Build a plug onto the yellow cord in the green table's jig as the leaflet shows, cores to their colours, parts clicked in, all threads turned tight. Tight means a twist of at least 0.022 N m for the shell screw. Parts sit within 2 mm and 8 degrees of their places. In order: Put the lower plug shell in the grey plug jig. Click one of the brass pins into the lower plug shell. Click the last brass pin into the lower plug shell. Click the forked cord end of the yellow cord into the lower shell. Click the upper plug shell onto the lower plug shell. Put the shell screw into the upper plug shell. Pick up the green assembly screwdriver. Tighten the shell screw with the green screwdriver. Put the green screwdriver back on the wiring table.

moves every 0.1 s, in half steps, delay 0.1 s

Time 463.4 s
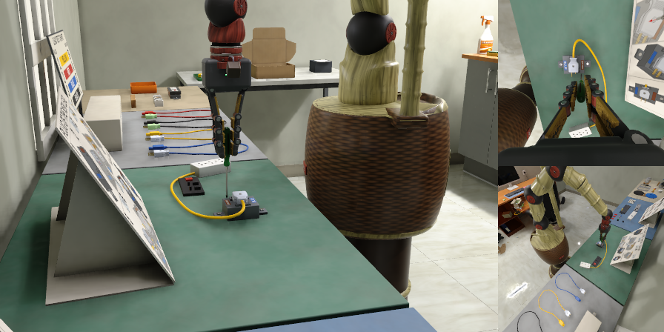C517 R485570515500600500404500472016e539431574

R508468497502424499500
R507480495502404499500
R509488497500394500500
R509488497500390500500
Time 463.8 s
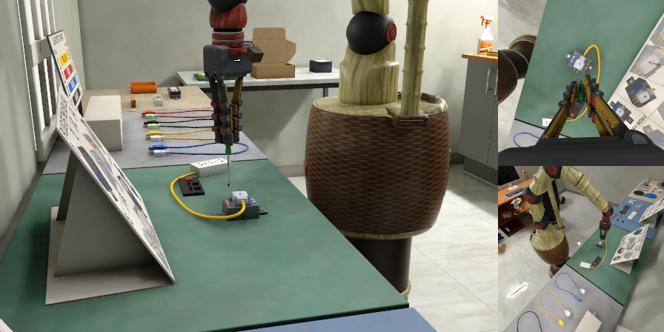C517 R486564514500600501434500425016e541429575

R509488497500390500500
R509488497500390500500
R509488495500390500500
R509490495500390500500
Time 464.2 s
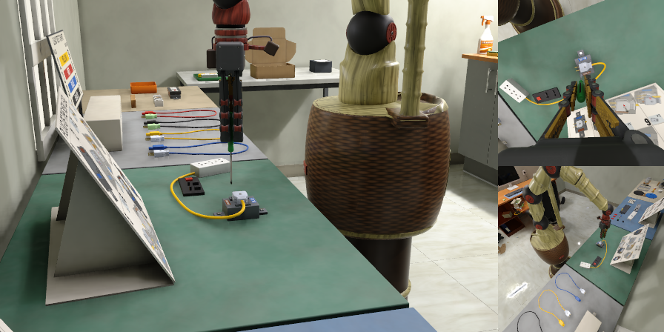C517 R488562513500600500508500400016e542428576

R509492495500390500500
R511494496501390502500
R513494495501388502500
R513492493500390500500
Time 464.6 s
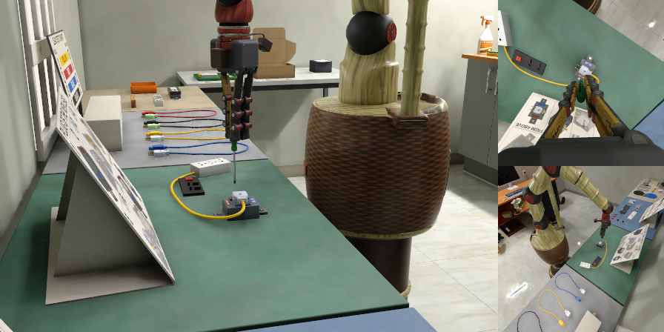C517 R489562512500600500576500435016e543428576

R511494494500394500500
R509494495500402500500
R509496497500424500500
R506494500500450500500
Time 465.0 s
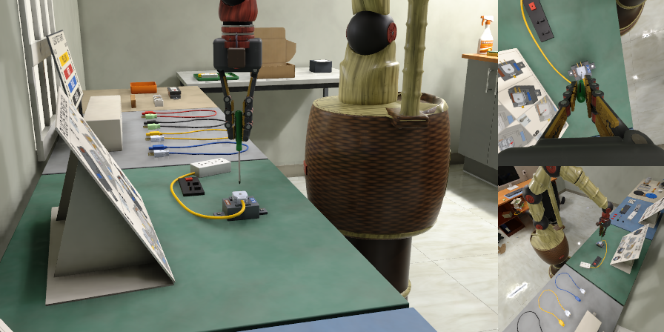C517 R491561510500600500600500503016e544427575

R504496501500474500500
hold
hold
hold
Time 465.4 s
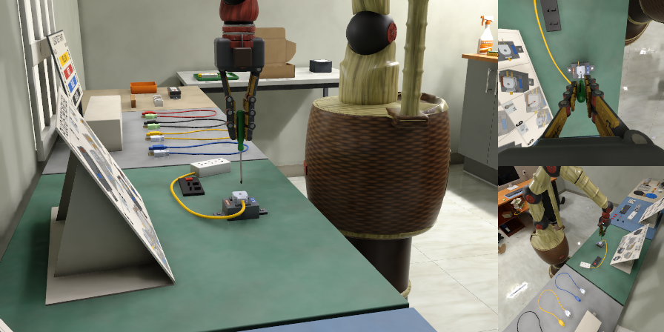C517 R491561510500600500598500519016e544427575

R501502504
R502510506
R500518506498500501500
R500522506
R501520504
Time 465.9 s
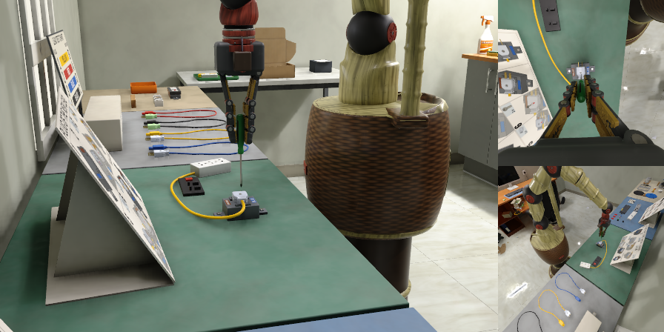C517 R491563510500600500598500519016e543428574

R501516504501500502500
R501510502
R501510504
hold
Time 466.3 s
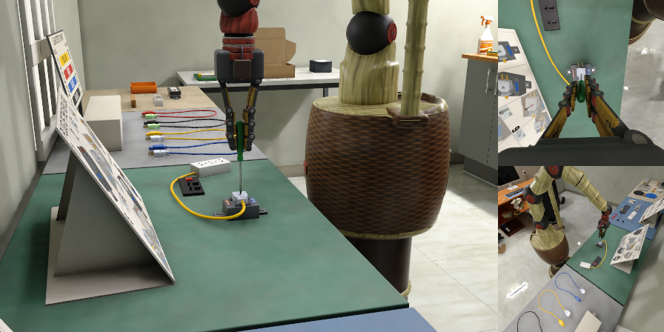C517 R491567510500600500598500519016e542429573

hold
R503506503500546500500
R503502503500594500500
R505502502500616500500
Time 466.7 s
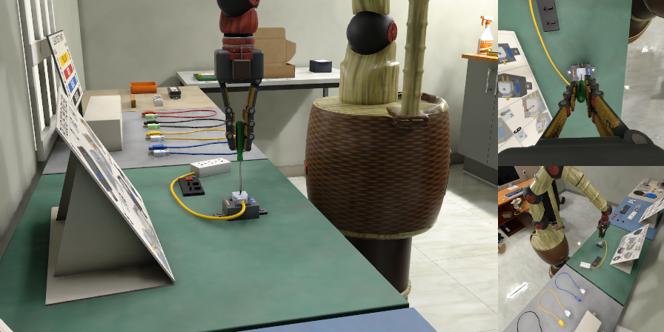C517 R491567510500600500600500509016e542430573

R505502502500618500500
R505502502499620503500
R505502502499620503500
R505502502500620500500
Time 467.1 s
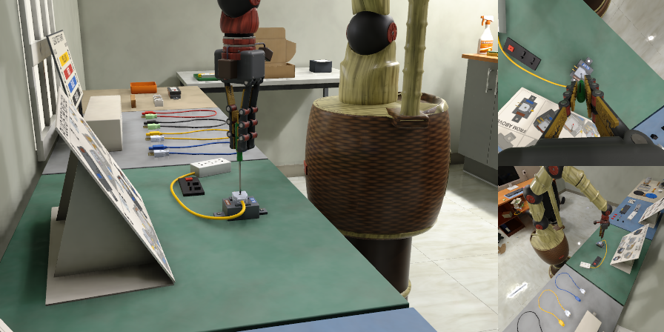C517 R492567510500600500573500432016e543429573

R503502501500620500500
R503502501500620500500
R503502501500618500500
R503502501500618500500
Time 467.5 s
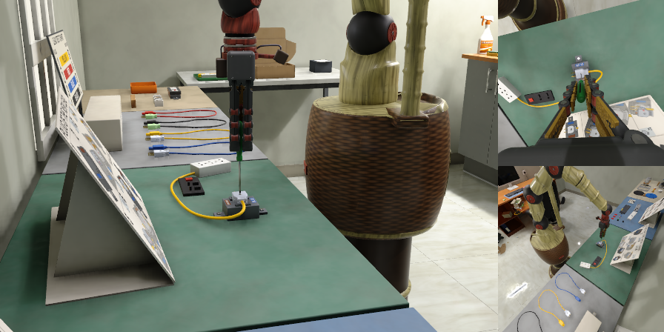C517 R492567510500600501497501400016e543430573

R503502501500620500500
R501502502500620500500
R501502502498620501500
R501502502500620500500
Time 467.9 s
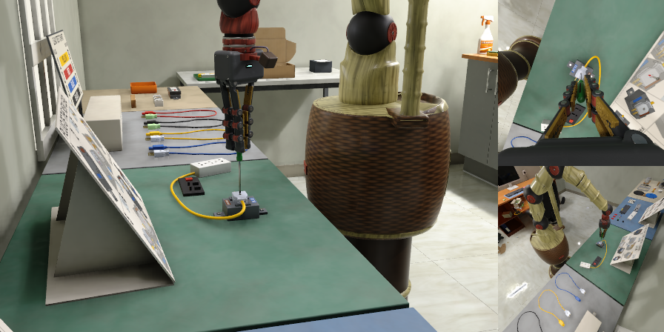C517 R492567509501600501423501436016e542430572

R501502502500620500500
R501502504500618500500
R501502504500610500500
R501502504500572500500
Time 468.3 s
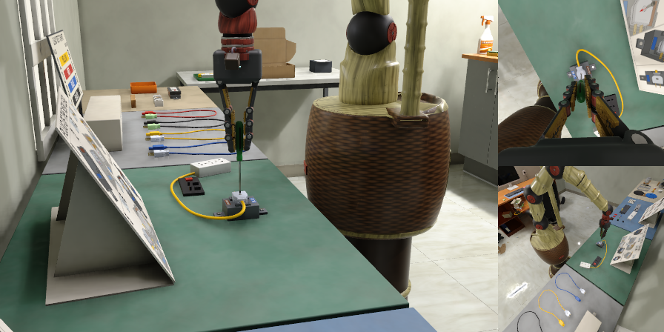C517 R491567509501600500401501515016e542430572

R501502504500530500500
hold
hold
R503496503
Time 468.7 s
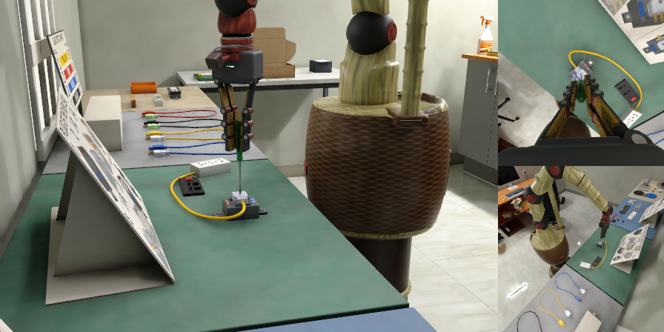C517 R491567509501600500411501545016e542430572

R503490503501492502500
R503490503501454502500
R505492502500412500500
R505494502500390500500
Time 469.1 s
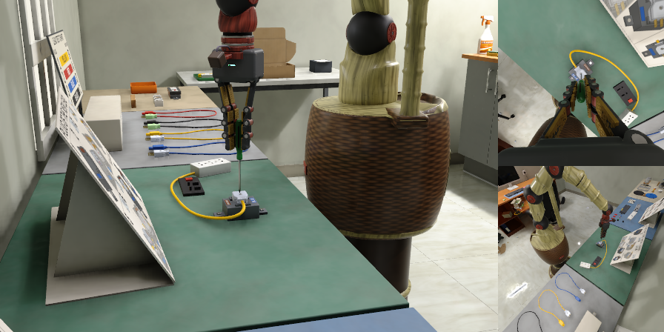C517 R491566509500600500406500534016e542429573

R505496502500386500500
R503496503500384500500
R504498505500384500500
R504496505500384500500
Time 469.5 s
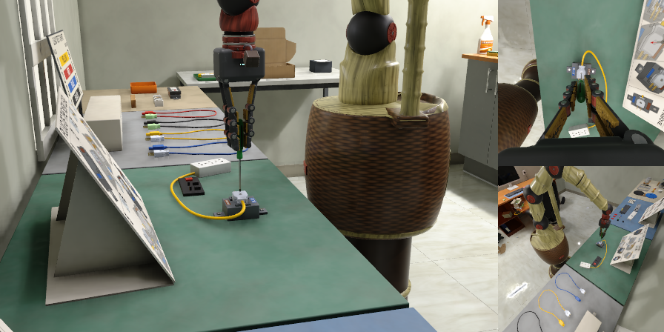C517 R492566509501600501411501455016e543429573

R504496505501384502500
R503496503501384502500
R503496503500384500500
R501496504500384500500
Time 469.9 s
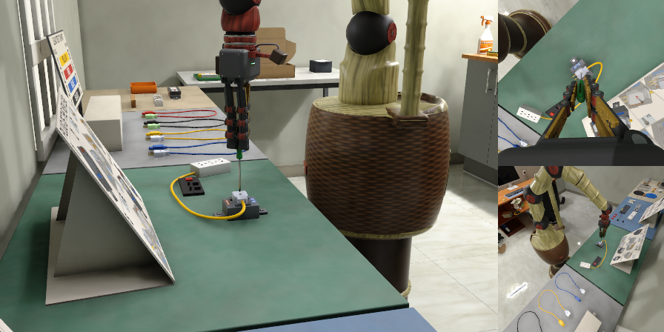C517 R492566510500600501473501404016e543429573

R499496504500384500500
R502496506501384502500
R501496504501384502500
R501496504501382502500
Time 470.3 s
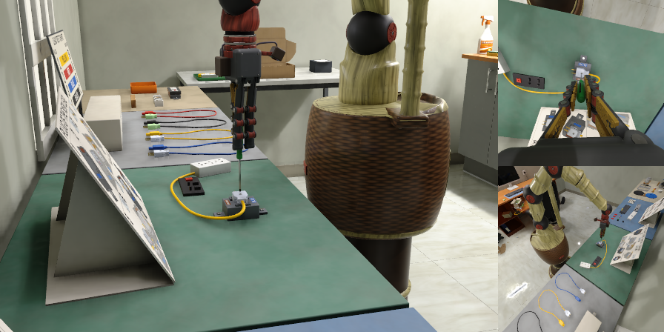C517 R492566510500600500553500415016e543429574

R499496503500382500500
R499496503500384500500
R499496503500384500500
R499496503501384502500
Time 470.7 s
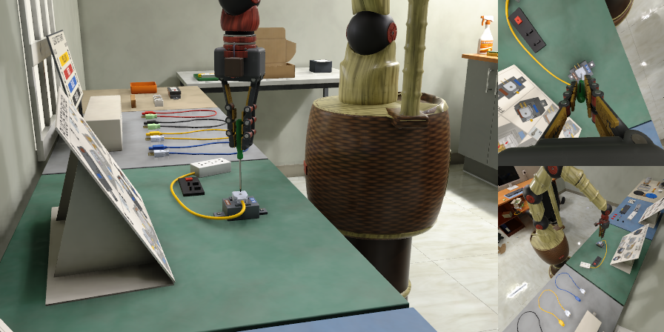C517 R491566510500600500599500483016e543429574

R500496500501384502500
R500496500501384502500
R500498500500384500500
R501498502500384500500
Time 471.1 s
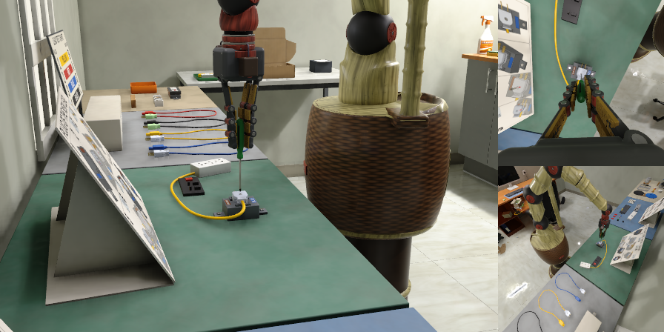C517 R491566510500600500579500561016e543429574

R501496502500384500500
R503496501501384502500
R502496499500384500500
R504496499500384500500
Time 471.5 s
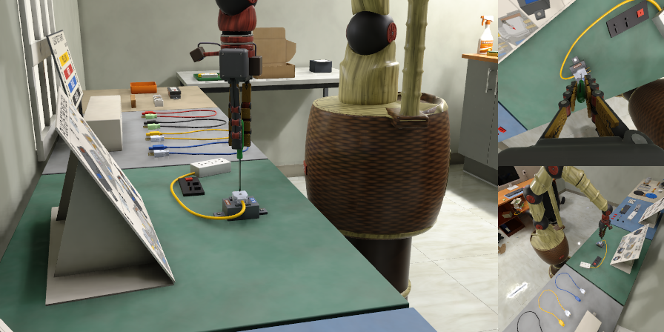C517 R491566510500600500497500600016e542429573

R502496499500390500500
R503500501498430501500
R503502503498472501500
R503504503
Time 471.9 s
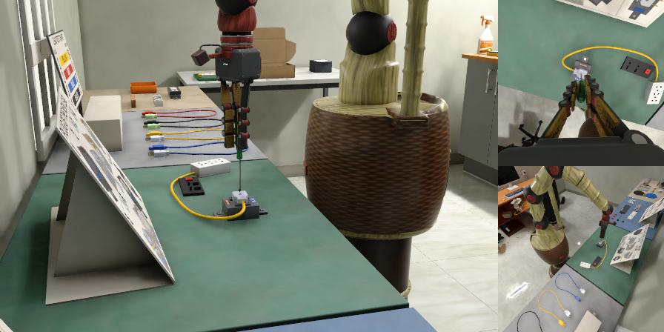C517 R491566509501600500441501580016e542429573

R503504503500506500500
R501502504500546500500
R501502504500590500500
R501502504500614500500
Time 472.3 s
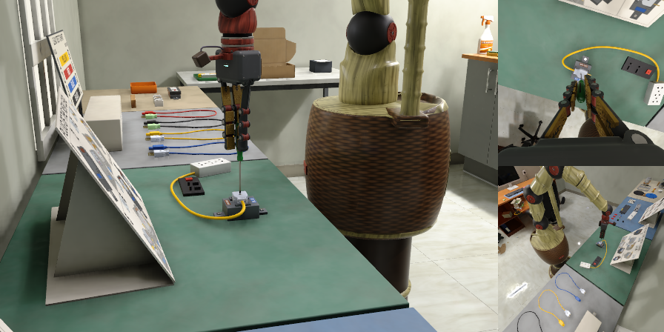C517 R491567509501600499449501586016e542430573

R501502504500618500500
R501502504500618500500
R502502506500618500500
R502502506498618501500
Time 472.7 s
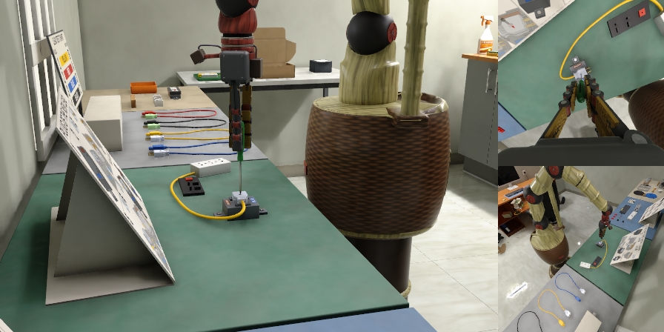C517 R491567510500600500527500596016e542430573

R504502505498618501500
R504502505500618500500
R503502503500618500500
R503502503500620500500
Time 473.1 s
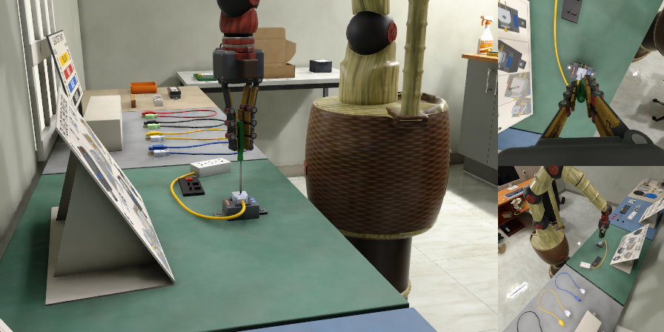C517 R491567510500600499589500545016e542429573

R503502503500620500500
R505502502500618500500
R505502502500618500500
R504502501500618500500
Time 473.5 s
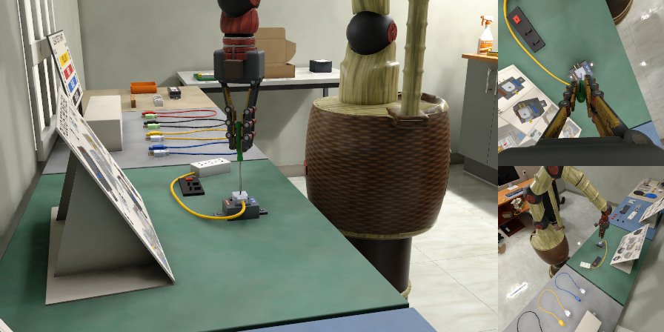C517 R492567510500600500593500463016e542429573

R503502501500618500500
R503502501500618500500
R503502501500620500500
R503502501500620500500
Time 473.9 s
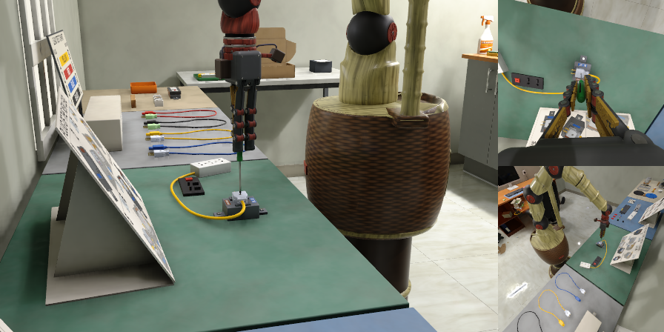C517 R492567510500600500535500406016e542429573

R503502501500618500500
R503502501501618502500
R503502501501618502500
R501502502500618500500
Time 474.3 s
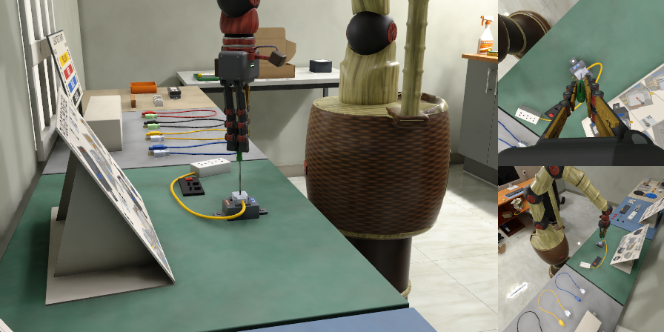C517 R492567509500600500454501411016e542430572

R501502502500618500500
R501500502500620500500
R501500502500620500500
R501500504500618500500
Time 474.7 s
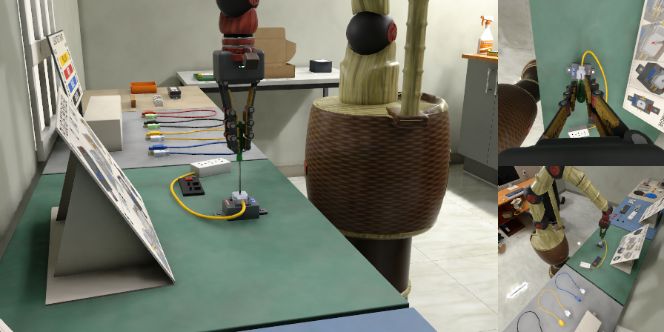C517 R491567509501600500403501475015e542430572

R501500504500610500500
R501500504500572500500
R501500504500530500500
hold
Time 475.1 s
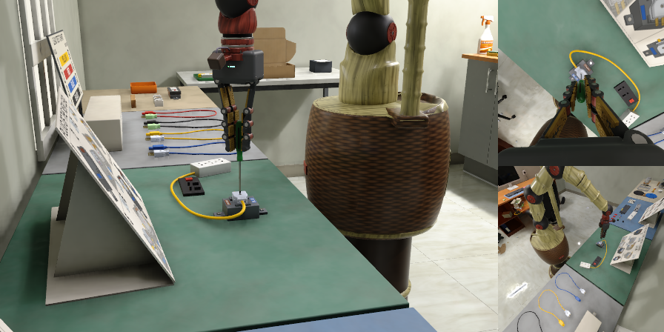C517 R491567509501600500410501544016e542430572

hold
R503496503
R503490503501494502500
R503490503501454502500
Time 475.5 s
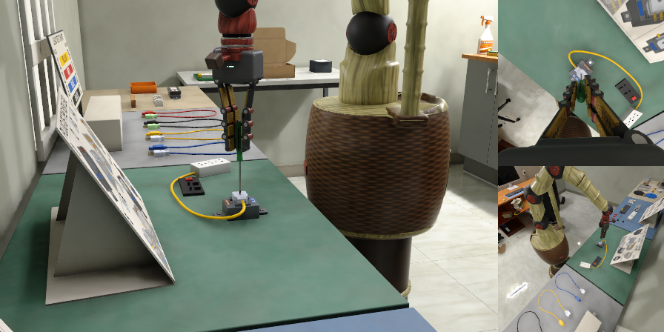C517 R491567509501600500412501547015e542430572

R504490501500412500500
R505494502500388500500
R505496502500384500500
R503496503500384500500
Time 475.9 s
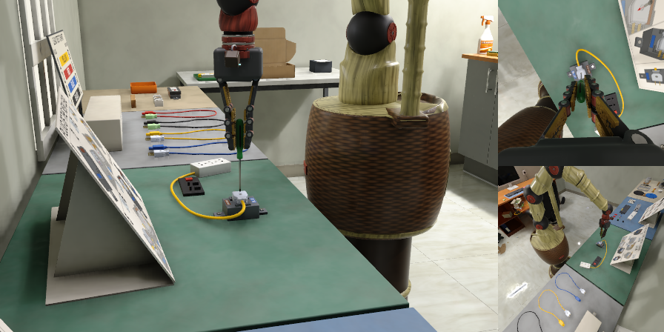C517 R491566509501600500400501496016e542429573

R503496503500384500500
R503496503500384500500
R504498505501384502500
R504496505501384502500
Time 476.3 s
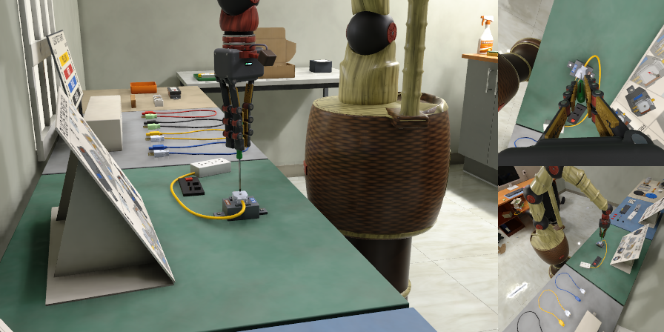C517 R492566509501600501436501424015e543429573

R504496505500384500500
R501496504500382500500
R499496504500382500500
R501496504501384502500
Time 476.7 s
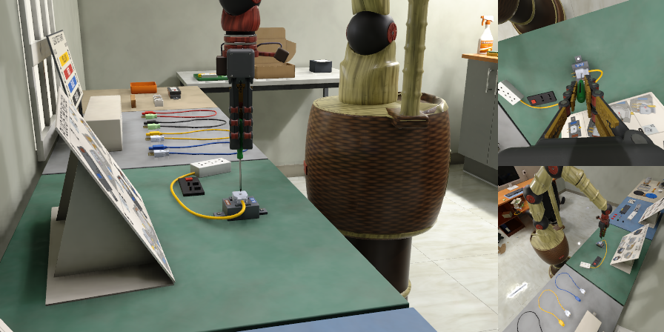C517 R492566510500600500514500401015e543429573

R501496504501384502500
R501496504501384502500
R499496503500384500500
R499496503500384500500
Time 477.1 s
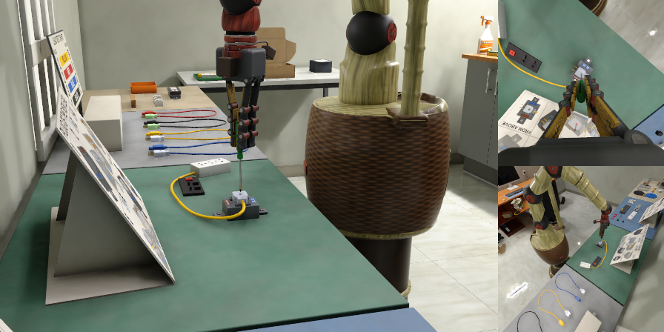C517 R492566510499600500583501444015e543429574

R499498503500384500500
R499496503501384502500
R500496500501382502500
R500496500501382502500
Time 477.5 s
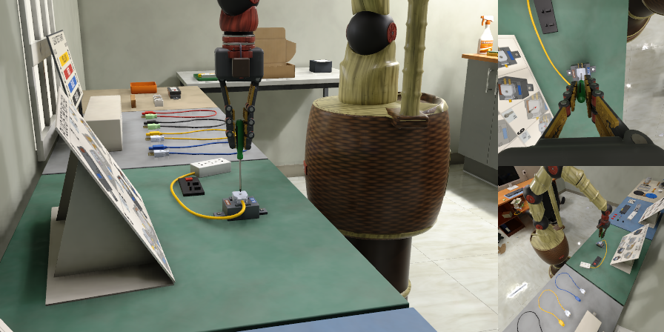C517 R491566510500600500597500523015e543429574

R500496500500384500500
R500496500500384500500
R501496502500384500500
R503496501500384500500
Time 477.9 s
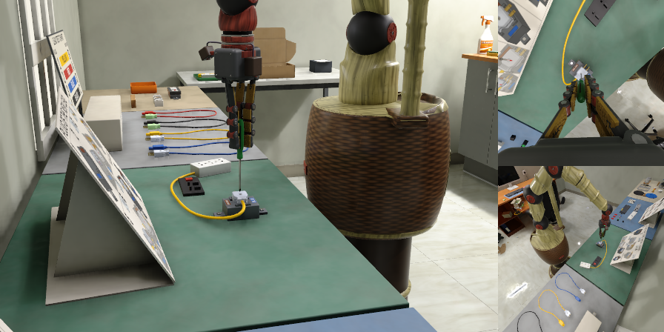C517 R491566510500600500547500588015e542429573

R503496501500384500500
R504496499500382500500
R504498499498390501500
R503500501498430501500
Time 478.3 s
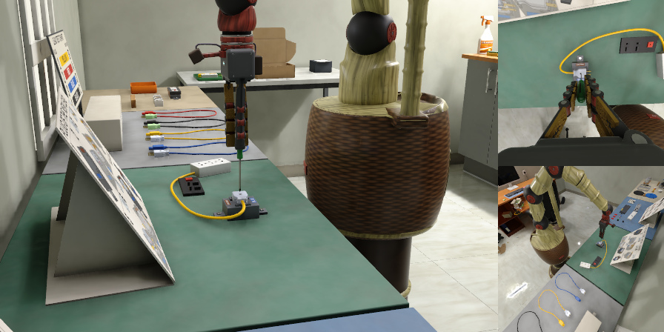C517 R491566510501600500466500594015e542429573

R501502504
R501504504500496500500
R503504501500506500500
R503502503500546500500
